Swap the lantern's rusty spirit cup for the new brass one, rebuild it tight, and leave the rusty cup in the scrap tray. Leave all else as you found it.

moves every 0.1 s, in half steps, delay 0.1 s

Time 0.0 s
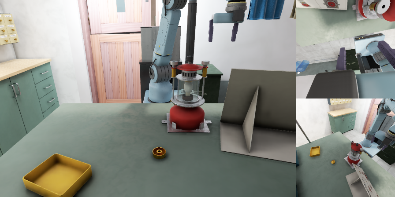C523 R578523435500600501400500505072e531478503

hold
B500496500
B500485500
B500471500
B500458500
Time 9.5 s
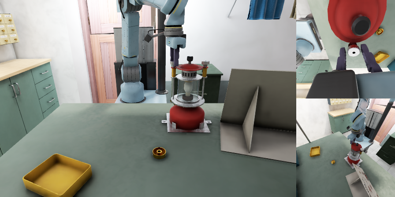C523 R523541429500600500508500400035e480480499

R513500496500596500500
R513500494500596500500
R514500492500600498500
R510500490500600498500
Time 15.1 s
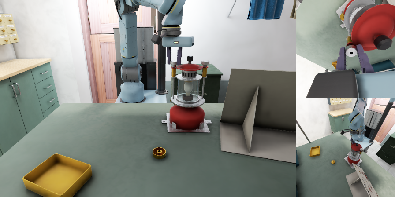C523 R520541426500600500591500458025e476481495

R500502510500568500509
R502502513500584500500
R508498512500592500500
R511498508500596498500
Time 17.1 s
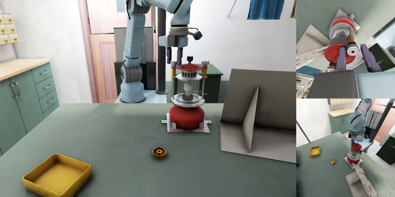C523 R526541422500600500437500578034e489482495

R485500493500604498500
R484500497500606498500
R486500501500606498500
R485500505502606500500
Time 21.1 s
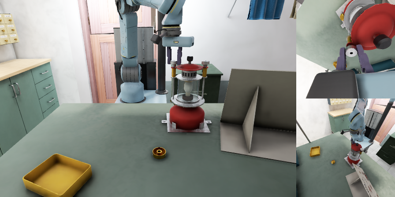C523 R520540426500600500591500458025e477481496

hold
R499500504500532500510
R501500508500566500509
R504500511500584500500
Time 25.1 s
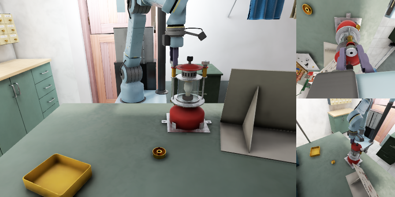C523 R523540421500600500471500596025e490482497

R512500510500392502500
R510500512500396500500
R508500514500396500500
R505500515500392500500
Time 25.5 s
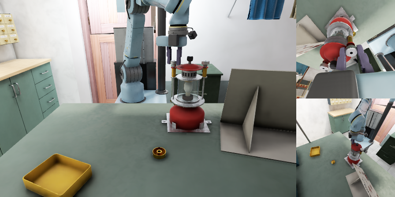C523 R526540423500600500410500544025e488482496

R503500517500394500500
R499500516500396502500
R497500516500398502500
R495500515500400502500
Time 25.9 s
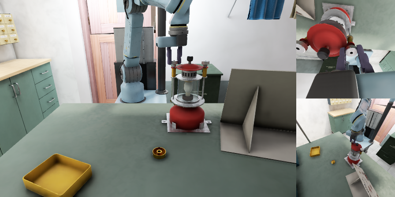C523 R526540425500600500406500466025e486481497

R494500513500400502500
R492500513500398502500
R490500508500402502500
R488500508500402502500
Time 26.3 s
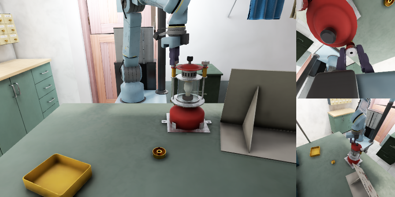C523 R524540427500600500456500410025e483480498

R489500504500404502500
R487500502500404502500e480500496
R488500500500406502500
R488500498500404502500
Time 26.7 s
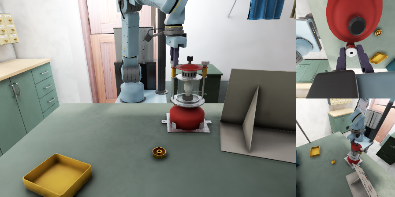C523 R522540428501600500528500404025e480480498

R491500496500402502500
R493500495500408502500
R495500495500420500500
R497502495500450500500
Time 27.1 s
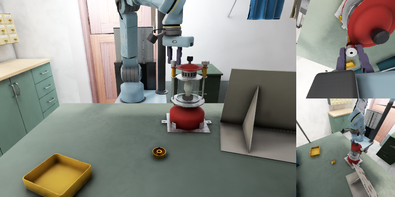C523 R520540426500600500583500445025e477481496

R498502500500480500500
R500502500500496500500
hold
R500502502500504500510
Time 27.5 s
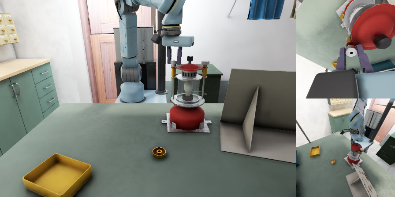C523 R520540426500600500591500458025e476481495

R499502504500526500509
R501502508500558500500
R504500511500580500500
R506498511500590500500
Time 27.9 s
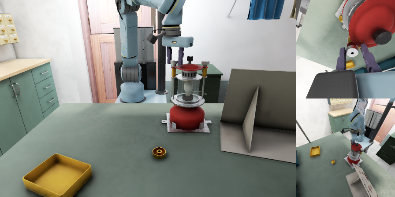C523 R520540427500600500575500434034e477480497

R508498510498598500500
R513500506498598498500
R514500502500596498500
R514500499500596500500
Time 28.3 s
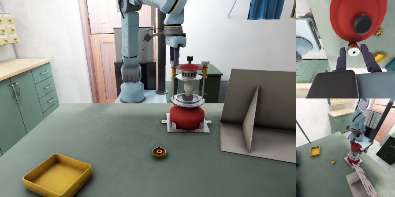C523 R522540429500600500512500401034e479480499

R514500499500598500500
R513500496500598498500
R512500492500602498500
R510500488500600500500
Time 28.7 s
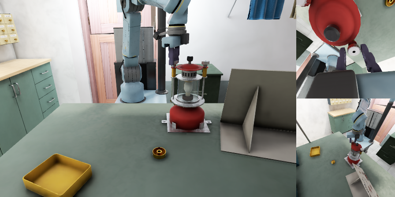C523 R525540428500600500441500419034e482480499

R508500487500600498500
R506500487500602498500
R504500487502604498500
R501500484502602498500
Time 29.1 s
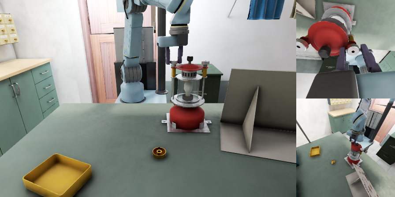C523 R527540425500600500401500484034e485481497

R497500485500604500500
R495500485500608500500
R492500488500606498500
R488500488500604498500
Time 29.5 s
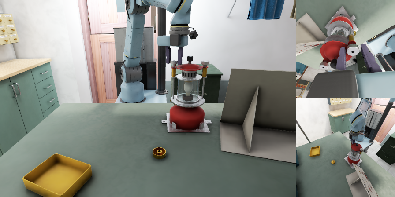C523 R526540422500600500420500560034e488482496

R487500492500604500500
R487500494502608498500
R484500497500604498500
R484500499500604500500
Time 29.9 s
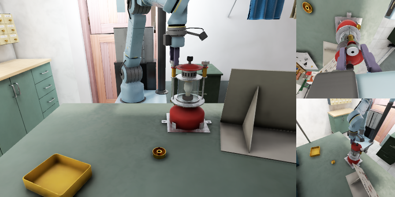C523 R523540421500600500488500599034e490482496

R485500503500604498500
R486500508500604498500
R490500510502600498500
R494500511502592500500
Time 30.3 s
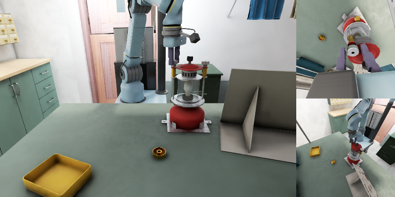C523 R520540422500600500563500578034e491482498

R496500509500580500482
R501500506500530500500
R504500499500468500500
R507500493500426500500
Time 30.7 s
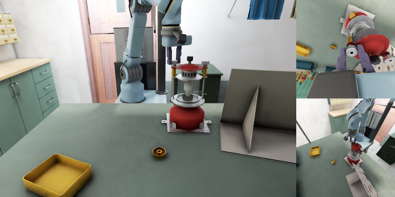C523 R520540423500600500587500550026e492481500

R509500494498406500500
R511500494498400500500
R513500496500394502500
R513500498500394502500
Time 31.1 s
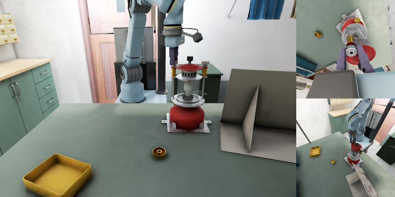C523 R521540422500600500534500594026e491481498

R514500502498394502500
R513500504498394502500
R513500506498392500500
R512500510500394500500
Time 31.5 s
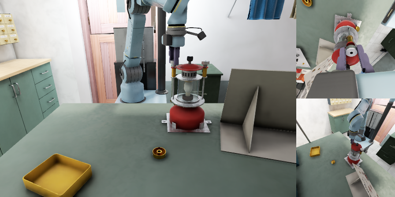C523 R524540422500600500455500589026e490482496

R510500512500394502500
R508500514498394502500
R505500515500396500500
R503500515500398500500
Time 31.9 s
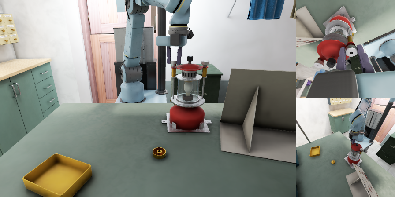C523 R526540423500600500405500530026e488482496

R501498516500398500500
R497498516500400502500
R495498515500398502500
R494498513500398502500
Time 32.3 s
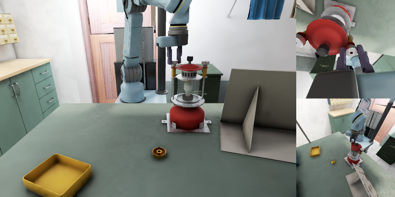C523 R526540426501600500411500454026e485481497

R492498513500398502500
R490498510500402502500
R488496508500402502500
R489496506500400502500
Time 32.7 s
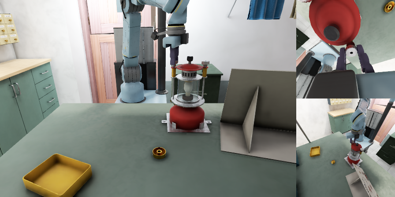C523 R524540428501600500467500406026e482480498

R487498502500402502500
R488498500500404502500
R488498498500402502500
R491500494500402500500
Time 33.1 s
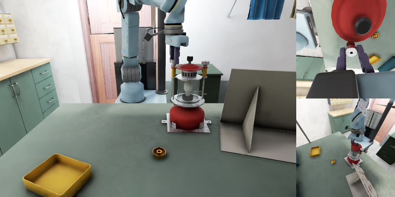C523 R522539428500600500541500409026e480480498

R493500495500410500500
R493500493500416500500
R495498495500440500500
R498500498500474500500
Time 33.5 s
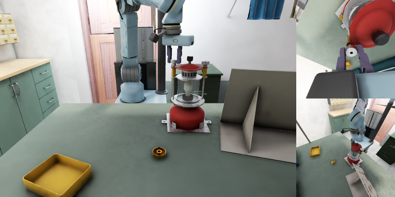C523 R520539426500600500588500452026e477480497

R500500500
hold
R500500500500500500500
R500492500
R500480500
